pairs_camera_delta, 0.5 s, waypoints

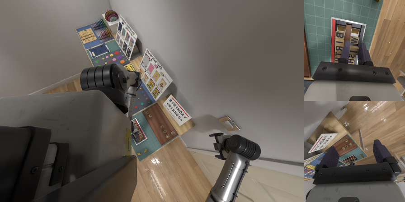R 355 245 556, 0 38 93, 9 92 -37, 94. L -144 287 845, 21 68 71, -86 48 -20, 25. Base. Head 85 68. Camera 1776, 0 -38 -93

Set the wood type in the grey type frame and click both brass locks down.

R: position x=+0 y=+0 z=+0 | L: position x=-2 y=+4 z=+20 grip=-6 | base forward=+0 left=+0 turn_left=+0.0
